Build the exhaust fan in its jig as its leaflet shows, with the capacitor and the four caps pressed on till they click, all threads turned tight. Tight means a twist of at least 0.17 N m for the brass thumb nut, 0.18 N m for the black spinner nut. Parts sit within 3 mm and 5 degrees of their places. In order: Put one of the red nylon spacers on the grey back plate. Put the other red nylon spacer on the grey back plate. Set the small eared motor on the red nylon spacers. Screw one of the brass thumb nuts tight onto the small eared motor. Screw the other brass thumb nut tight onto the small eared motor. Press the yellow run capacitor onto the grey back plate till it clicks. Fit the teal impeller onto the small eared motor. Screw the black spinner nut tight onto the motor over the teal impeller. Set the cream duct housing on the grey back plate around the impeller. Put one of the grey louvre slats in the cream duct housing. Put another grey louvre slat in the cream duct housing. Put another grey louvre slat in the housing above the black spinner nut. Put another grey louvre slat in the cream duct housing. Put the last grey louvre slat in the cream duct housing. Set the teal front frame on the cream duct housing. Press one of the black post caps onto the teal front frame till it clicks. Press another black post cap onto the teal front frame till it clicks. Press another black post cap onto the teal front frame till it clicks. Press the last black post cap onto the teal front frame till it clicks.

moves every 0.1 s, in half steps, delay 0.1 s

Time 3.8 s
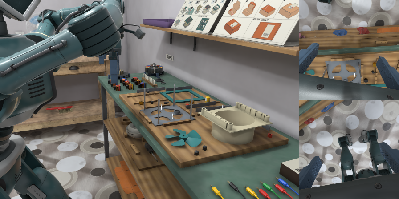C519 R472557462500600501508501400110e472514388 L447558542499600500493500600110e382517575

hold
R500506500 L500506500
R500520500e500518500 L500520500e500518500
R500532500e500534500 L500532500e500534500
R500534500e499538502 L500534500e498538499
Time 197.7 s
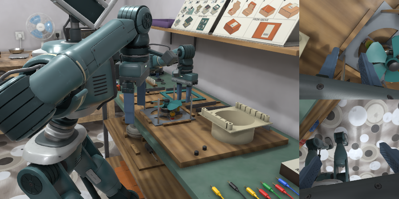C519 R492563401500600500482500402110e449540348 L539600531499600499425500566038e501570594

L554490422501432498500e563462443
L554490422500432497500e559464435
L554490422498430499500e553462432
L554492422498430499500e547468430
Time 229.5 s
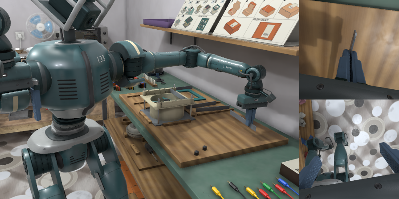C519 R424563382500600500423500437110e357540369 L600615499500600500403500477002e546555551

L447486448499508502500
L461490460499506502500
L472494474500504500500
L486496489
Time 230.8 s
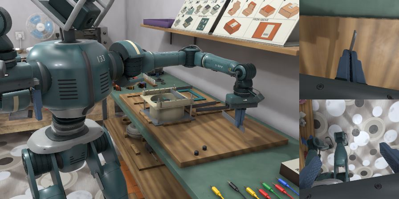C519 R424563382500600500423500436110e358540369 L587612489500600499402500483002e545555553

B491504512
B491504512
B491504512
B492504511
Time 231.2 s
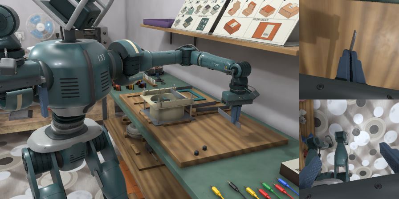C519 R427563386500600500425500433110e361540370 L585612499500600499402500479002e542555560

B493503510
B495502507
B497502505
hold
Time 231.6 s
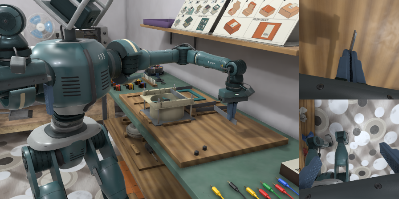C519 R429563390500600500427500431110e363540372 L584612506500600499403500476002e539555567

hold
B499500500
B499500501
B498500502
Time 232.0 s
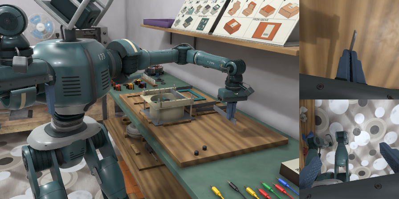C519 R429563390500600500428500431110e363540372 L584612507500600499403500476002e539555568

B498501503
B498501503
B498501503
B497501504
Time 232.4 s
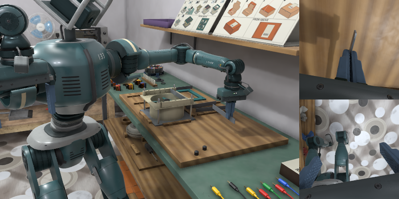C519 R429563391500600500428500430110e364540372 L583612509500600499403500475002e538555569

B497501504
B497502504
B496502505
B496502506
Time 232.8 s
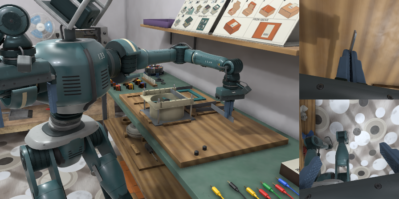C519 R430563392500600500429500430110e365540373 L583612512500600499403500474002e536555572

B496502506
B496502506
B495502506
B495502506
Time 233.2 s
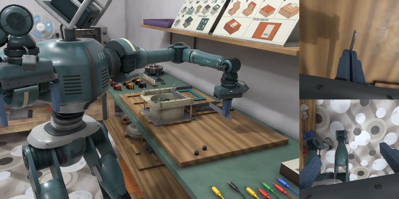C519 R431563394500600500430500428110e366540374 L582612517500600499404500473002e534555575

B495502507
B495502507
B495502507
B495502507
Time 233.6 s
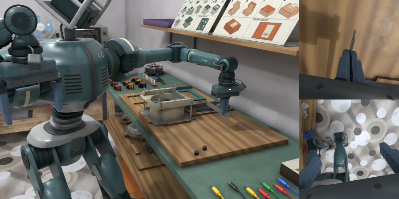C519 R432563396500600500432500427110e368540375 L580612522500600499404500471002e532555580

B495502507
B495502507
B495503507
B495503507
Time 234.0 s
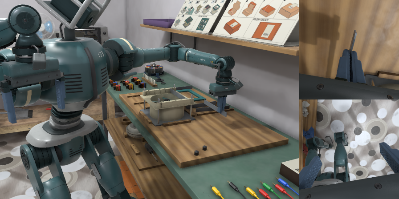C519 R433563398500600500433500426110e369540376 L579612527500600499405500469002e529555584

B495502506
B495502506
B495502506
B496502506
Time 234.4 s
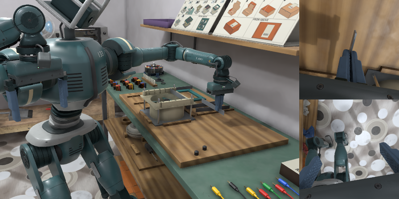C519 R434563401500600500435500424110e371540377 L577612533500600499406500467002e526555588

B496502506
B496502506
B496501505
B497501504
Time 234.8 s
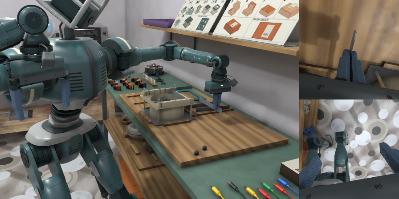C519 R435563403500600500436500423110e372540378 L576612537500600499406500465002e524555592

B497501504
B497502504
B497501504
hold
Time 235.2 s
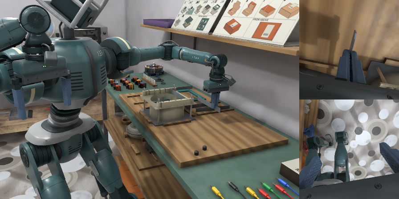C519 R436563404500600500437500422110e373540378 L575612540500600499407500464002e522555594

B499501502
hold
B499501502
hold
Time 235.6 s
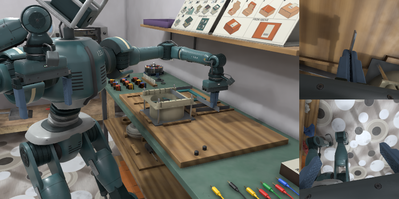C519 R436563405500600500437500422110e374540379 L574612542500600499407500463002e522555596

hold
B499500501
B498501502
B497502504
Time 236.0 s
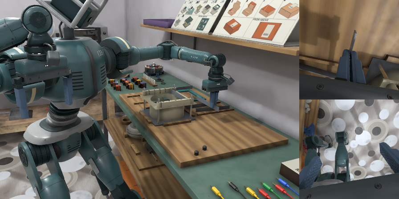C519 R436563405500600500438500422110e374540379 L574612543500600499407500463002e521555596

B497503505
B496503507
B495504508
B494504509
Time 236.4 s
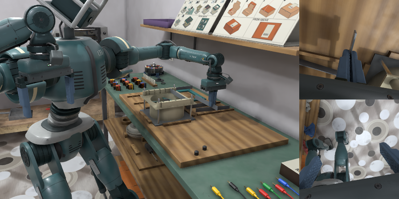C519 R437563407500600500439500421110e375540380 L573612547500600499408500462002e519555599

B493505510
B492505512
B492506512
B492506513
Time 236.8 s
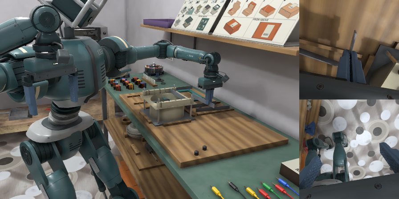C519 R439563411500600500441500419110e378540382 L571612554500600499409500459002e515555606

B492506513
B491506513
B491507513
B491507514
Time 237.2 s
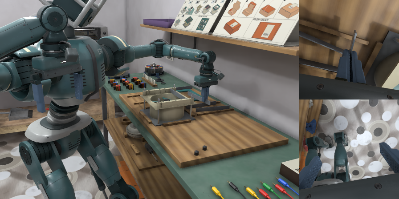C519 R442563416500600500444500417110e382540384 L568612564500600499410500456002e510555613

B492506514
B492506513
B492506512
B492506512
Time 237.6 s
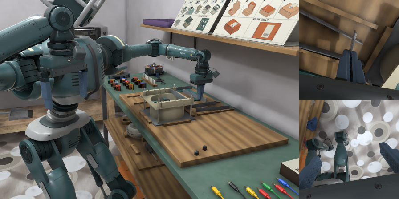C519 R444563421500600500448500415110e385540387 L564612575500600499412500452002e505555621

B493505511
B493505510
B494504509
B495504508
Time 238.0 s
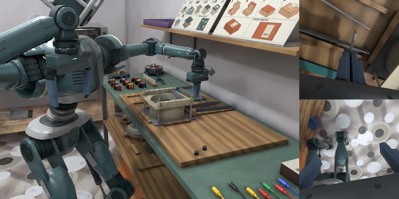C519 R446563426500600500450500413110e388540390 L561612583500600499414500449002e500555628

B496503507
B497503505
B497502504
hold
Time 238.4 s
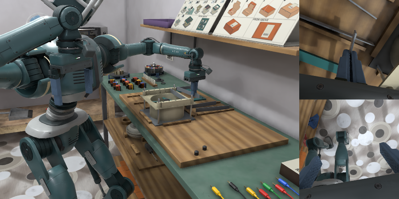C519 R447563429500600500452500412110e390540392 L558612588500600499415500447002e497555632

B499501502
B496503507
B491506513
B491506513
